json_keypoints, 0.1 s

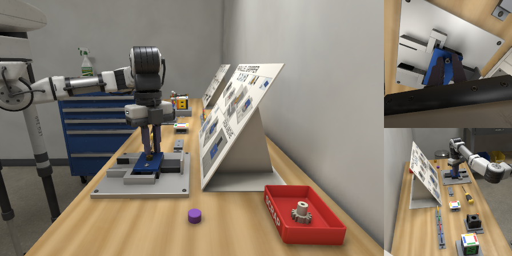R 734 -85 852, 1 -1 -100, 70 72 0, 17. Base. Camera 936 -595 1065, -17 94 -28, 98 18 -1
{"arm": {"points": [732.7, -84.4, 972.1, 721.2, -98.3, 852.1, 746.6, -72.1, 852.2]}, "base": [0.0, 0.0, 0.000]}

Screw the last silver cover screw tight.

{"arm": {"points": [732.7, -84.5, 972.0, 718.7, -101.5, 851.9, 749.2, -69.0, 852.0]}}
